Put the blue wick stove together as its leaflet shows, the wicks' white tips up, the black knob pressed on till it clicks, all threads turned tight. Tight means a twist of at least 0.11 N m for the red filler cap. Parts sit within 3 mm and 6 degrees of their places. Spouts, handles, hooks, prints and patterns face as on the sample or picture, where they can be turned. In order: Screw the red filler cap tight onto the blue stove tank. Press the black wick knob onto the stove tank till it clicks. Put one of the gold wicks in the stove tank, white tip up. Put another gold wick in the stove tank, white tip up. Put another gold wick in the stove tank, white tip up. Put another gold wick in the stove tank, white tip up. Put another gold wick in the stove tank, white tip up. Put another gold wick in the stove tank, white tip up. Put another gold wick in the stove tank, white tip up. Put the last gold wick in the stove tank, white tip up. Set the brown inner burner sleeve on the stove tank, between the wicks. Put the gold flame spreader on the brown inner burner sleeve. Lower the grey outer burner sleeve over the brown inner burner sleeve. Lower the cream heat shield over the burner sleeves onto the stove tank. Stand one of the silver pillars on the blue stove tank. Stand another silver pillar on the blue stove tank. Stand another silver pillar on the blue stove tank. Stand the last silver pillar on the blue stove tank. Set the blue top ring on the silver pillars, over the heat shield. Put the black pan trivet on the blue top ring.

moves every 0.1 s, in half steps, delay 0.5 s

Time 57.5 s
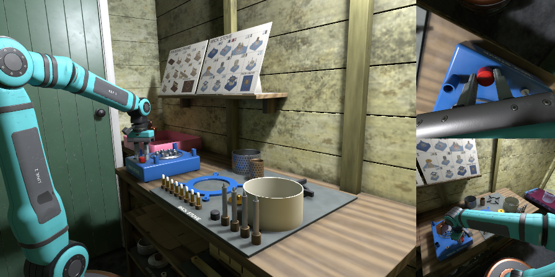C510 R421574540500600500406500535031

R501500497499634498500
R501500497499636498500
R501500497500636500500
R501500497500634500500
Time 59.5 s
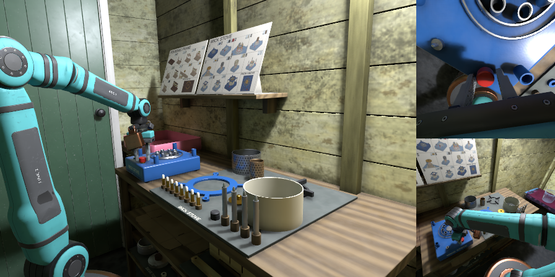C510 R422575540500600500599500488040

R499498498500372500500
R499498498500372500500
R499498498500372500500
R499498498500372500500
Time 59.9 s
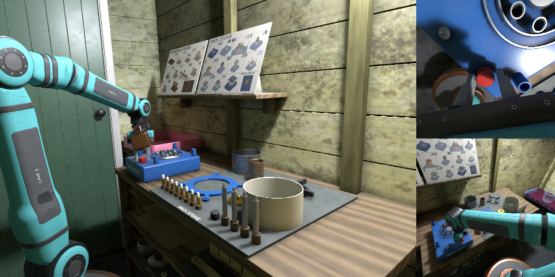C510 R422575540500600500598500520040

R499498498500370500500
R499498498500370500500
R499498498500370500500
R499498498500372500500
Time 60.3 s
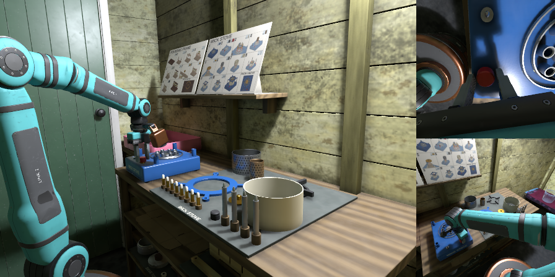C510 R421575540500600500550500587040

R499496498500372500500
R499496498501372502500
R501498497501370502500
R501498497501370502500
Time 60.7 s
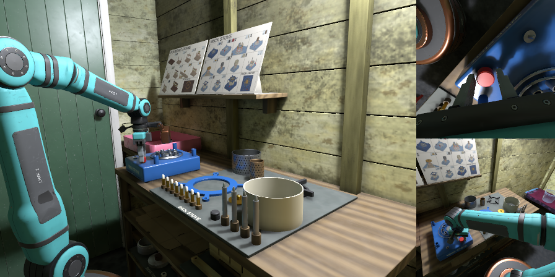C510 R421575541500600499476501597040

R499498498500370500500
R499498498500372500500
R499498498500372500500
R499498498501372502500
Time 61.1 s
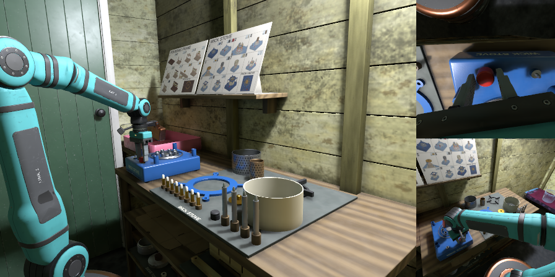C510 R421575541500600499421501561040

R499498498501370502500
R499498498500370500500
R499498498500374500500
R499498498500388500500
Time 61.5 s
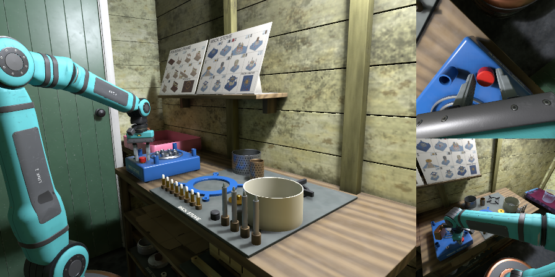C510 R421575541501600500401501489040

R499498498498410501500
R499498498500442500500
hold
hold
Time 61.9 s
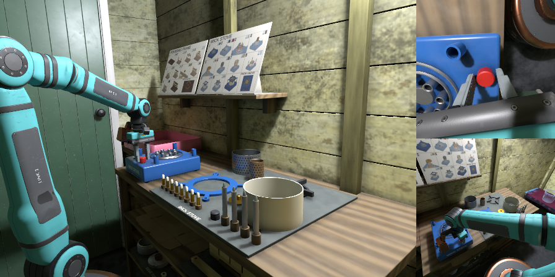C510 R421575540501600500444501417040

hold
hold
R499498498500500500487
hold
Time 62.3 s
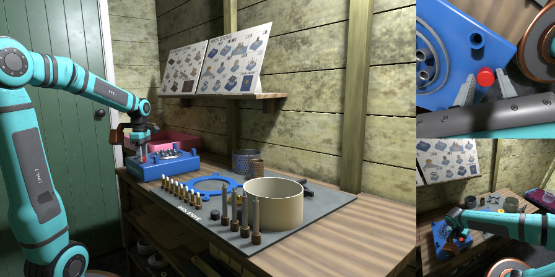C510 R421575540500600500482500402040

hold
hold
hold
hold
R501498497500524500500
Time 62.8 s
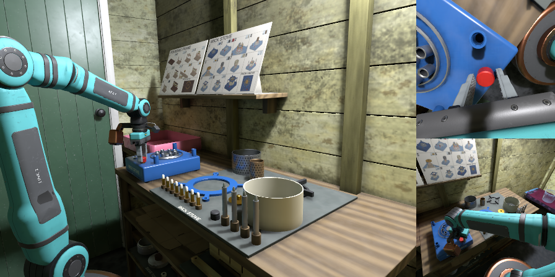C510 R421575540500600500483500401031

R501498497500550500500
R501498497500584500500
R499498498500608500500
R499498498500622500500
R499498498500628500500
R499498498500628500500
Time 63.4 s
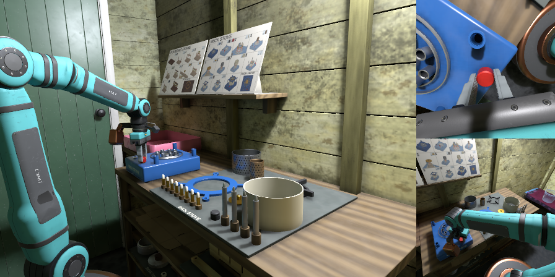C510 R421575541500600500472500404031

R501498497500630500500
R501498497500630500500
R501498497500630500500
R499498498500628500500
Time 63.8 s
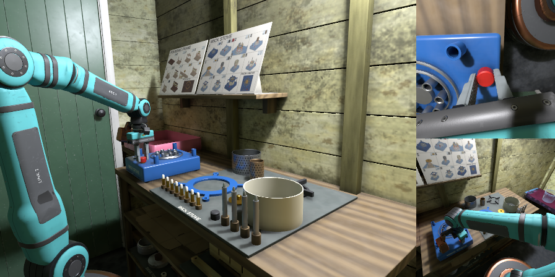C510 R421575541500600500418500443031

R499498498502628499500
R499498498502628499500
R499498498502630499500
R499498498500630500500
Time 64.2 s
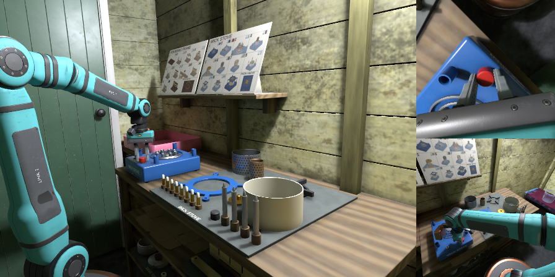C510 R421575541500600500401500516031

R499498498500630500500
R499498498500628500500
R499498498500628500500
R499498498500628500500
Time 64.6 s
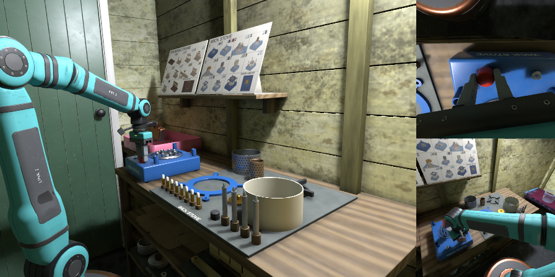C510 R421575541500600500440500580031

R499498498500630500500
R499498498500630500500
R499498498500630500500
R499498498500628500500
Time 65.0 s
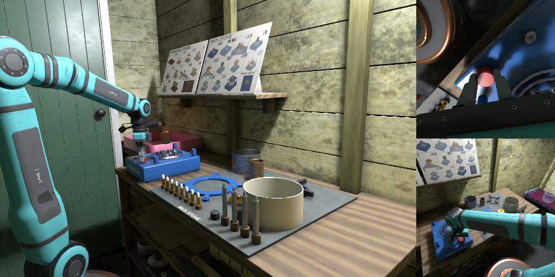C510 R421575540500600500512500599031

R499498498500626500500
R499498498500612500500
R499498498500592500500
R499498498500558500500
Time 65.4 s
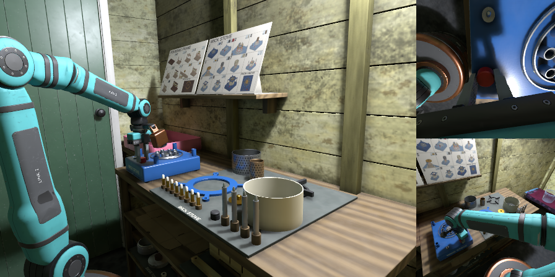C510 R421575540500600500571500570031

R499498498500528500510
R499498498500508500509
hold
hold
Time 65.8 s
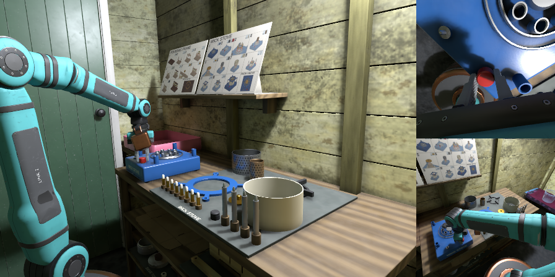C510 R421575540500600500600500506031

R501498497500496500500
R501498497500476500500
R499498498500448500500
R499498498500414500500
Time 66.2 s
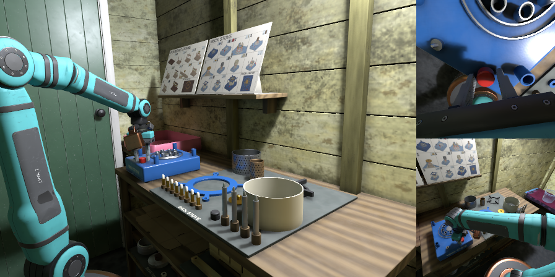C510 R421575540500600500599500488040

R499498498500388500500
R499496498500372500500
R499496498502366499500
R499498498502364499500
R499498498502364499500
